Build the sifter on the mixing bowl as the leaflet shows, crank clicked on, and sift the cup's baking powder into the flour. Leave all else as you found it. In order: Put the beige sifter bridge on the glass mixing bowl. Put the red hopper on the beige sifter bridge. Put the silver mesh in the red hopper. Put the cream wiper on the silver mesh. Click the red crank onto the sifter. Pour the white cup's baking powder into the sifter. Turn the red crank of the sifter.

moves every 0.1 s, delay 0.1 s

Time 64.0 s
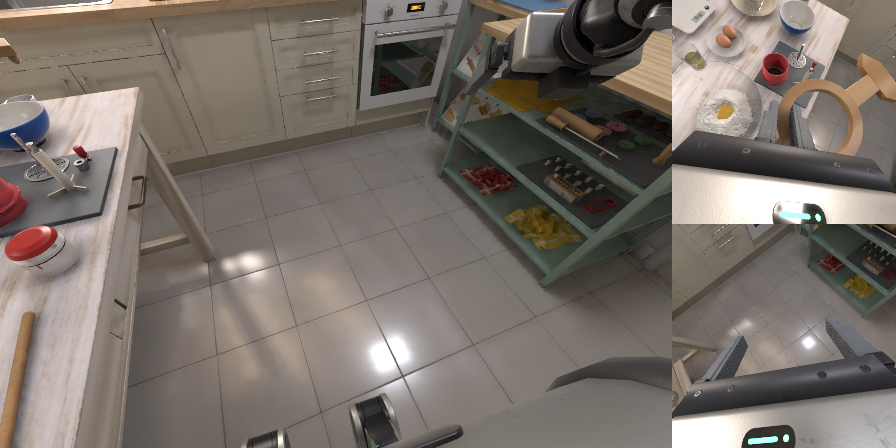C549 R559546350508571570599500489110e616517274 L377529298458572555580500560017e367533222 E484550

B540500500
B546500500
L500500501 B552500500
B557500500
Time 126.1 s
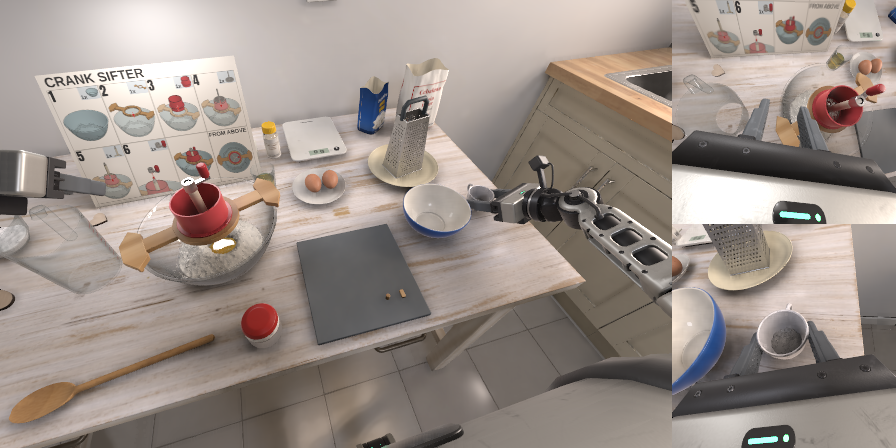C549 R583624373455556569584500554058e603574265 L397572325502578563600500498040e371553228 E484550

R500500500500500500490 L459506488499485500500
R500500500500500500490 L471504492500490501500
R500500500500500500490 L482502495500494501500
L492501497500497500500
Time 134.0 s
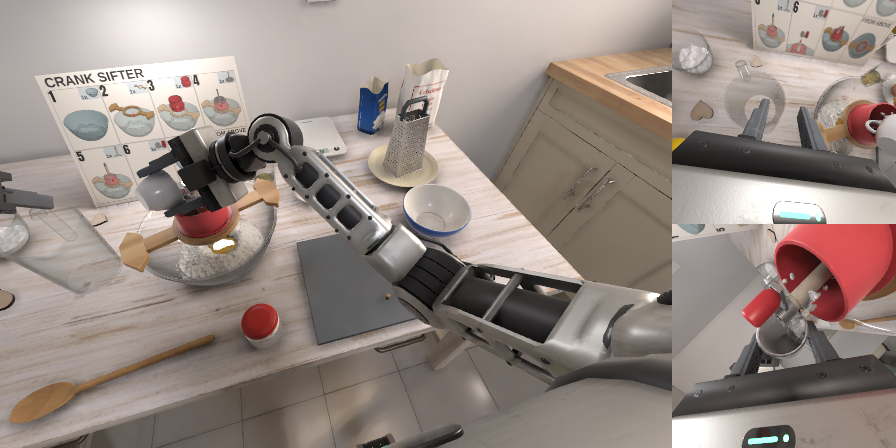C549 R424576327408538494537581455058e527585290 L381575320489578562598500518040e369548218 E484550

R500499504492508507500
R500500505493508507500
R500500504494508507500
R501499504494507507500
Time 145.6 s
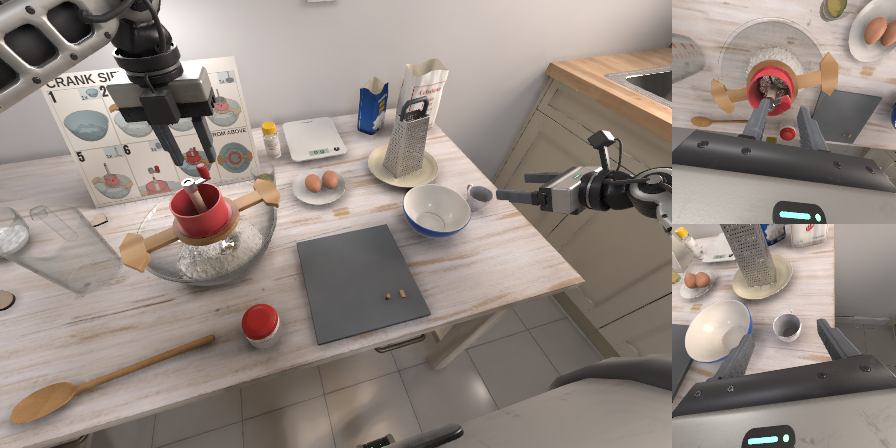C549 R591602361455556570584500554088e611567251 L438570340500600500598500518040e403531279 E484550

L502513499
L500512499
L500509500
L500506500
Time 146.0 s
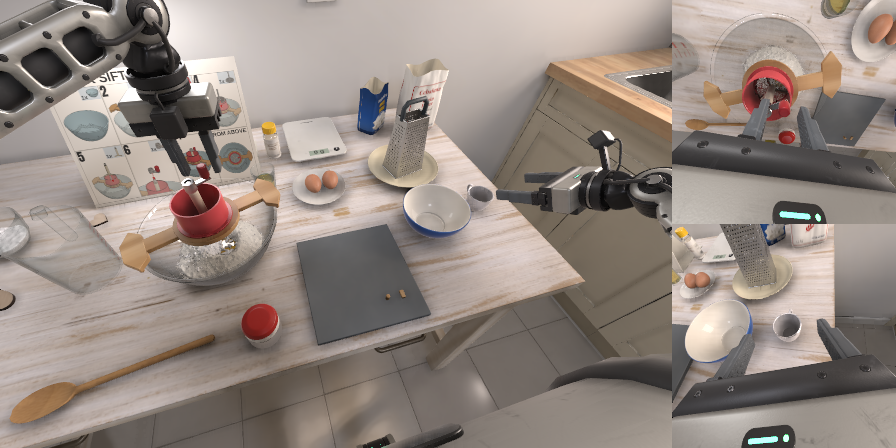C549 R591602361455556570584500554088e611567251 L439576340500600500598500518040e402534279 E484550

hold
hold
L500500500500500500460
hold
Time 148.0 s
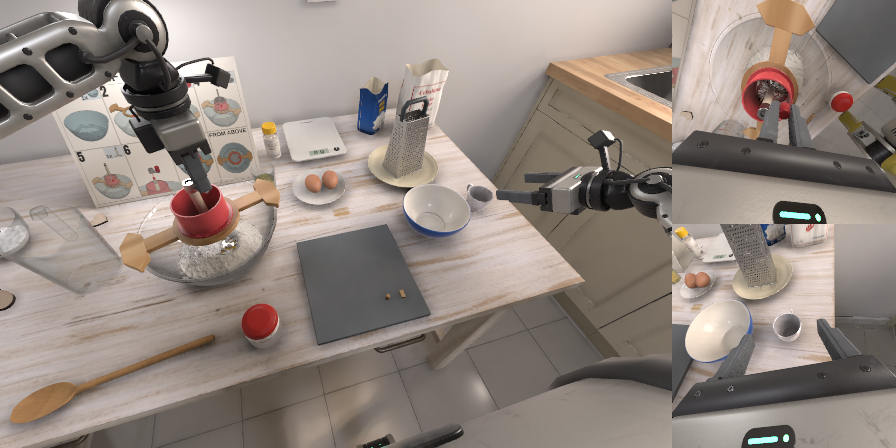C549 R590602361455556570584500554088e611567251 L440577332500600500554500416015e398534276 E484550

L491501490500552500500
L490501492500552500500
L488501494499551500500
L487501496499551500500
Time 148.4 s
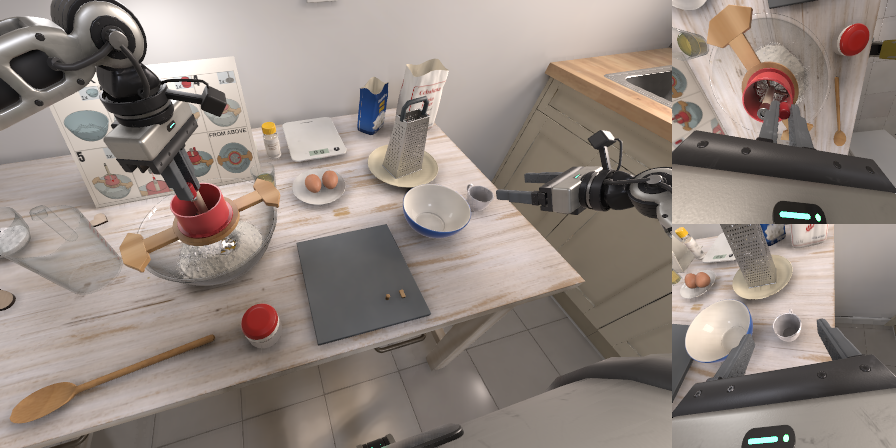C549 R590602361455556570584500554088e611567251 L436577328500600500480500402015e393533272 E484550

L487501499499552500500
L487501502500552500500
L488501504500551500500
L489501506500550500500
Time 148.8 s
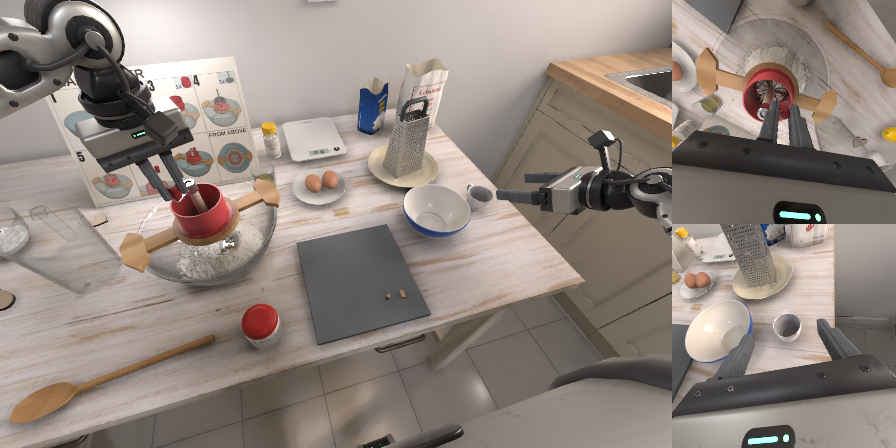C549 R590602361455556570584500554088e611567251 L431577328500600500418500443015e390533270 E484550

L491501508500546501500
L493501508500540501500
L495501506500530500500
L497501504500520500500
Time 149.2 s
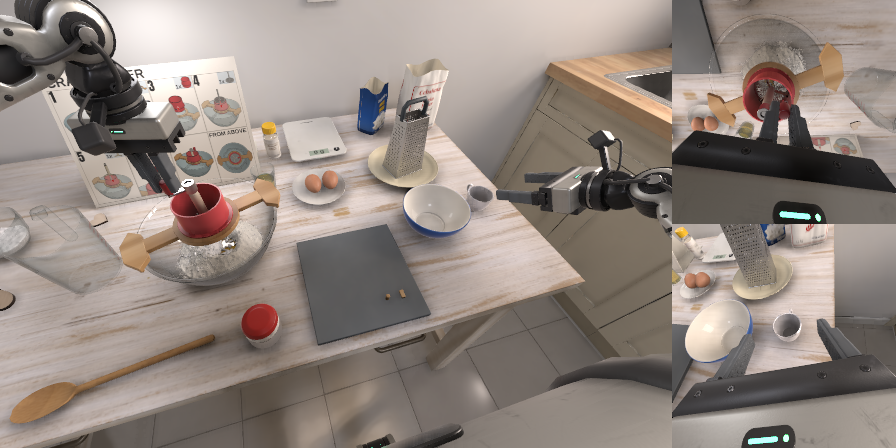C549 R590602361455556570584500554088e611567250 L427577331500600500400500503015e390532270 E484550

L499501502500510501500
hold
hold
hold
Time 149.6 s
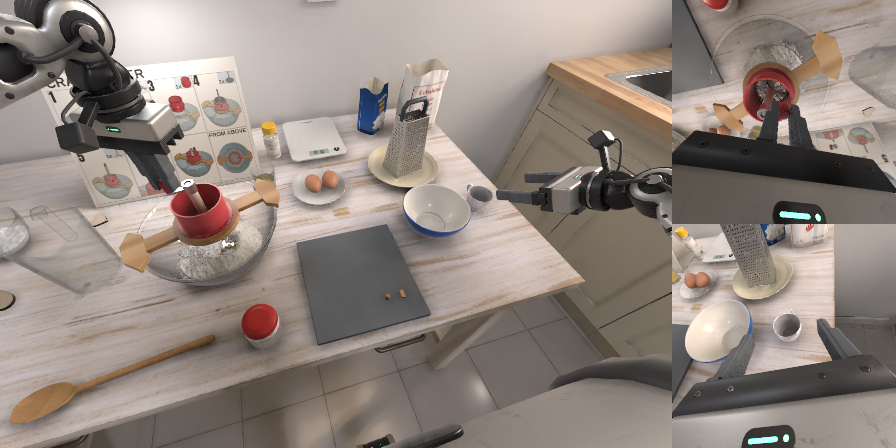C549 R590602361455556570584500554088e611567250 L427576332500600501401500516015e390532270 E484550

hold
hold
L501501499499493500500
L502501497499485500500
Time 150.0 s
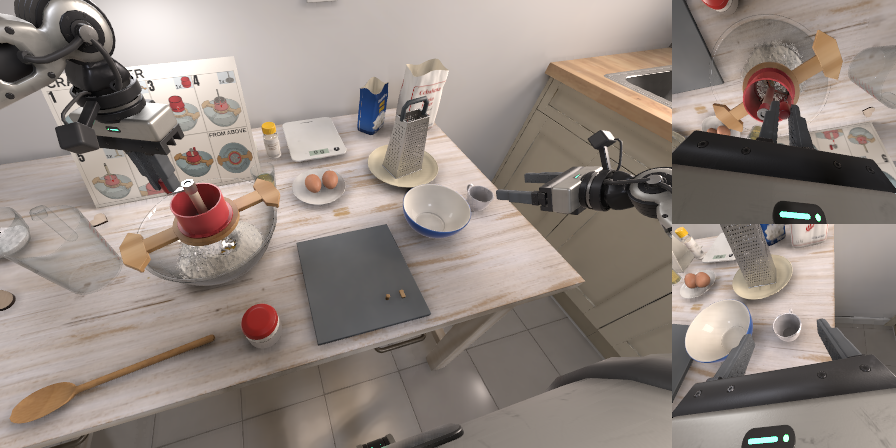C549 R590602361455556570584500554088e611567251 L427577332500600500401500515015e390532270 E484550

L504501495500474500500
L506501493500464500500
L509501492500455500500
L511501493500450500500
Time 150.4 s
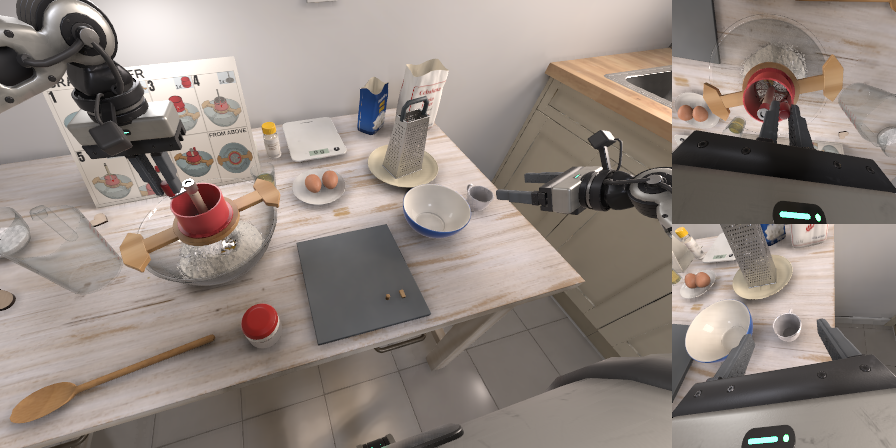C549 R591602361455556570584500554088e611567251 L429577329500600500404500473015e390532270 E484550

L513501495500447500500
L514501498499446500500
L514501501500446500500
L514501503500447500500
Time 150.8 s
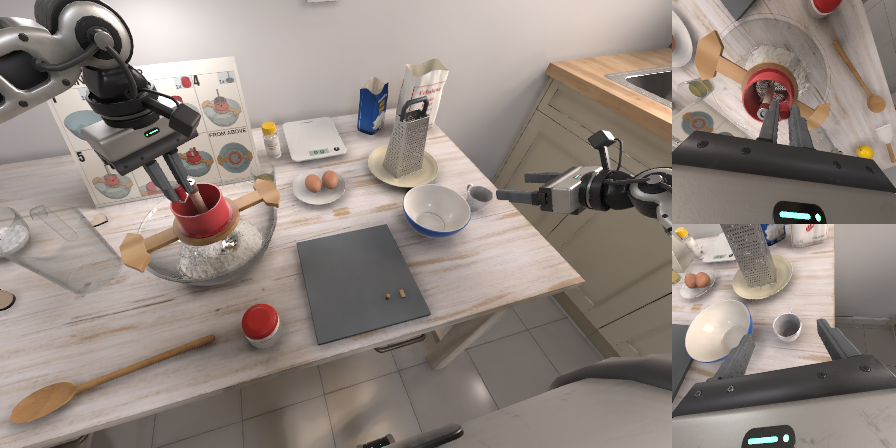C549 R590602361455556570584500554088e611567251 L434576328499600500451499413015e391533271 E484550

L513501506500447499500
L511501508500447499500
L510501510500447500500
L508501512500447500500
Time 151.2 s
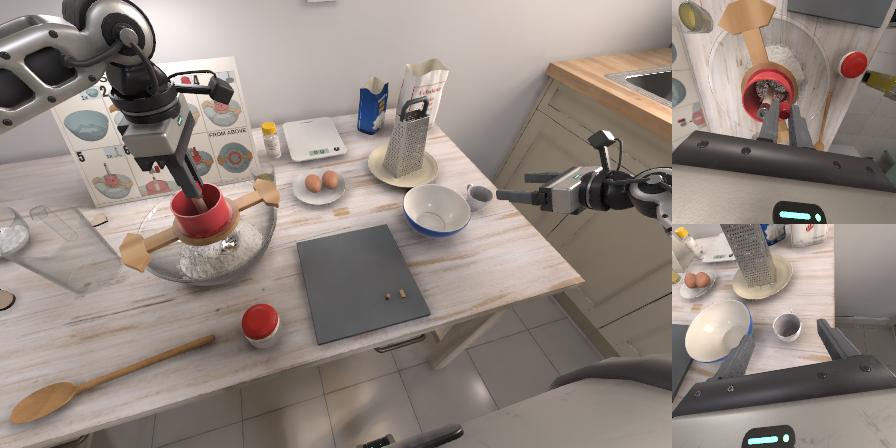C549 R590602361455556570584500554088e611567251 L439576330500600500517500401015e395534274 E484550

L505501514500447500500
L502501514501447500500
L500501514501447500500
L497501514500447500500
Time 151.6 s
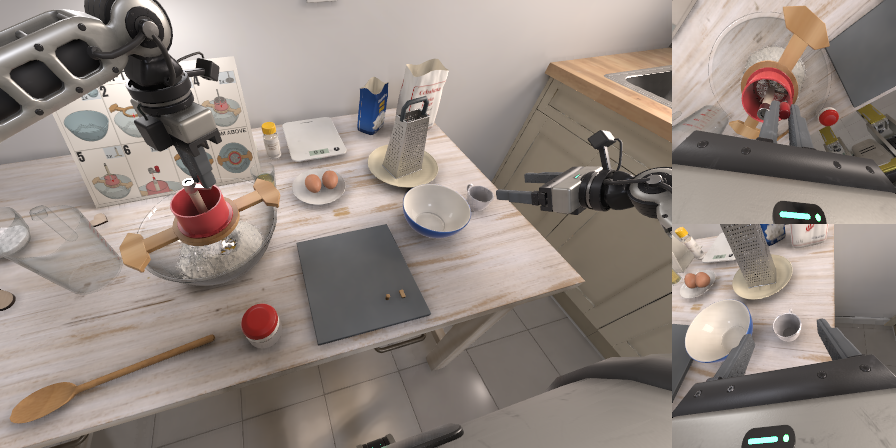C549 R590602361455556570584500554088e611567250 L441577336500600500587500451015e399534277 E484550

L494501513500447500500
L492501512500448500500
L490501510501448500500
L488501508501447501500
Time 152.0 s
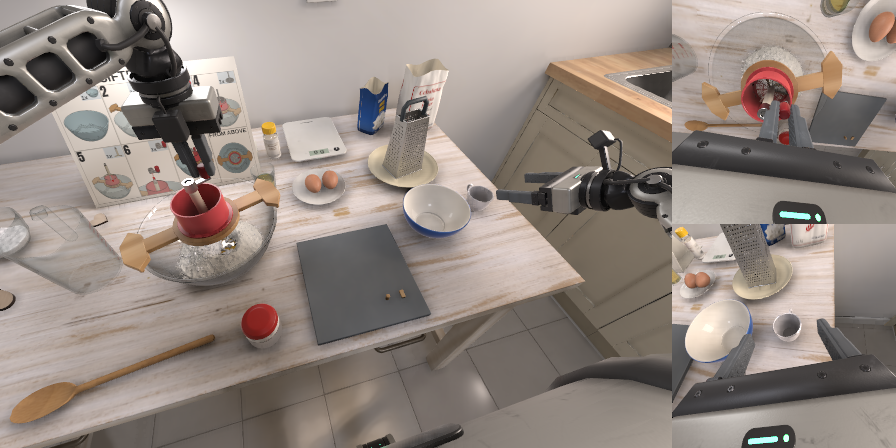C549 R590602361455556570584500554088e611567251 L438577341501600499596499527015e403534279 E484550

L486501505500447501500
L486501503500447500500
L486501500500447500500
L486501497500448500500
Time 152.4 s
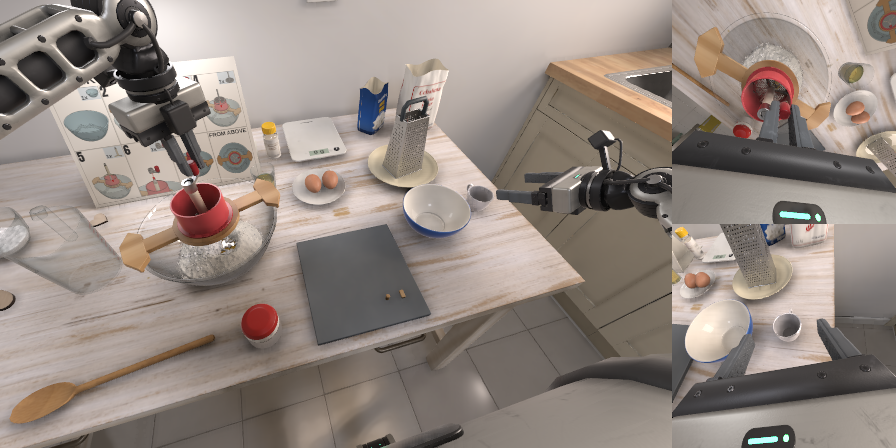C549 R590602361455556570584500554088e611567251 L433577343501600500549500587015e402534279 E484550

L488501495500453500500
L491501494500460501500
L493501495500470501500
L496501497500480500500
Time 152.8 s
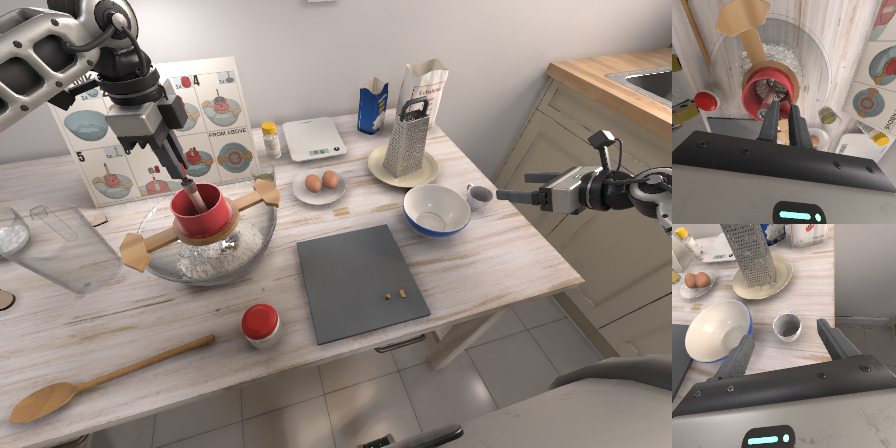C549 R591602361455556570584500554088e611567251 L429577341500600501486499599015e399536276 E484550

L498501498500490500500
hold
hold
hold
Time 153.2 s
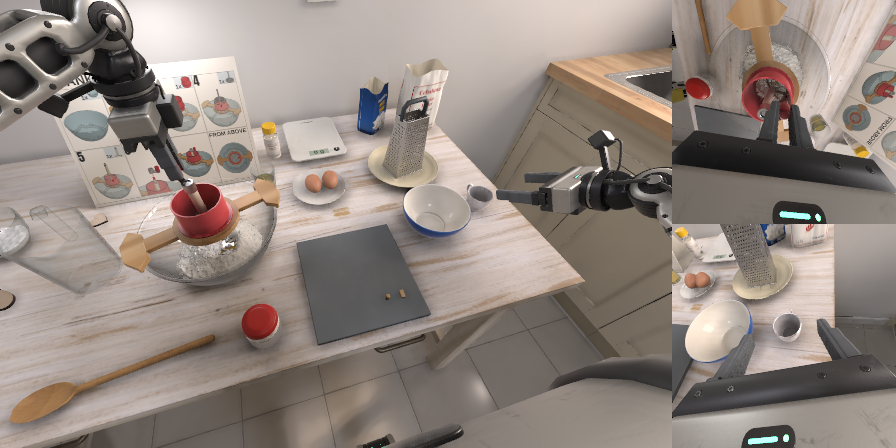C549 R590602361455556570584500554088e611567251 L428577340500600501472499596015e397536276 E484550

hold
hold
hold
L500501500500501500526
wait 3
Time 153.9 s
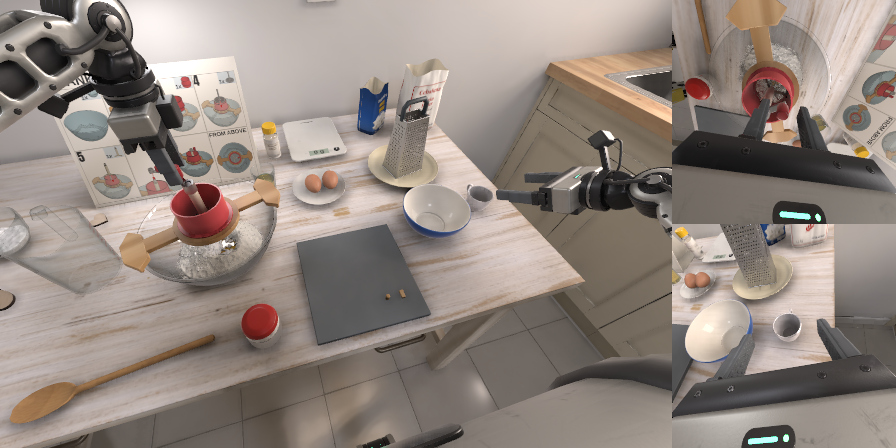C549 R590602361455556570584500554088e611567250 L428577340500600501472499596041e397536275 E484550

L500498500
L500495500
L500490500500501501500
L501485499500504502500
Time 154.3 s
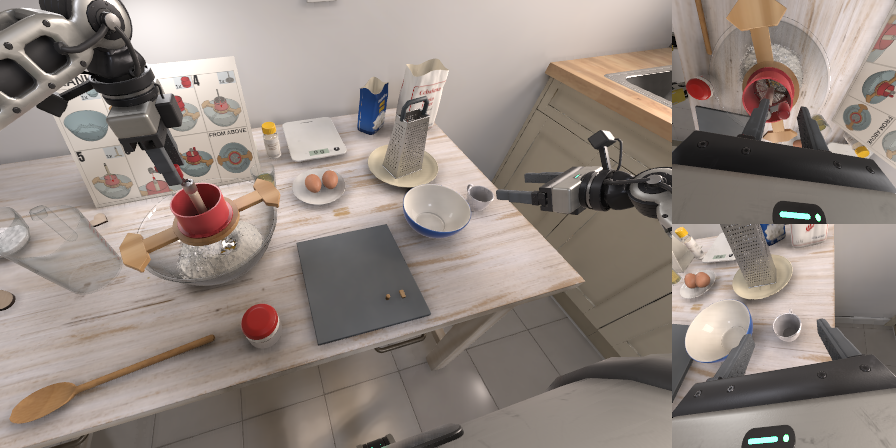C549 R591602361455556570584500554088e611567250 L428576340500600501473499596041e397536275 E484550

L502484498502508504500e499486501
L502486497503514507500e497484499
L501489496504518510500
L502492496505522512500
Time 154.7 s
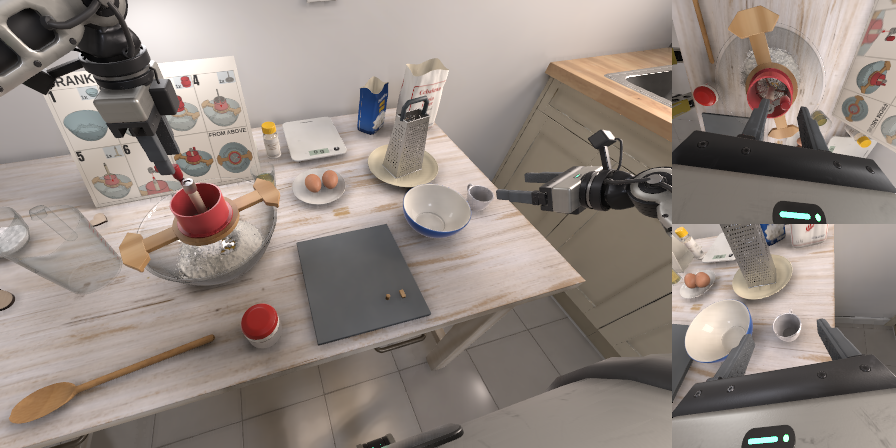C549 R591602361455556570584500554088e611567250 L428569339494600503485496599041e397530276 E484550

L502494495505524513500
L503494495505524513500
L504494495505524513540
L504494496505525513540
